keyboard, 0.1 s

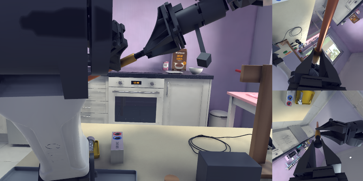R 35 -8 489, -87 41 27, -44 -45 -77, 23. L -54 28 518, 67 40 63, -17 -74 65, 21. Camera 288, 1 19 98, 100 -3 0

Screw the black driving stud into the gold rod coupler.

R> a2 k11 e5 j3 x10 L> a2 f1 x10
